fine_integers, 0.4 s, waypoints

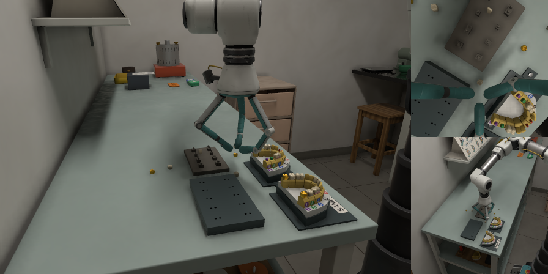R 452 -35 40, 0 0 -100, -99 -12 0, 16, tips 0 -15 166, 11 7 166, -13 7 166. Base. Camera 606 518 311, -15 -92 -36, -99 16 -1
45155,-3455,4019,-23476,20853,64,1566,0,-1476,16603,1146,692,16627,-1262,723,16605,0,0,0

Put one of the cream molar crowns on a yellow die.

45197,-3536,-2005,-23762,20477,-16,1964,0,-1625,16746,1416,776,16774,-1463,816,16749,-5,-1,-3
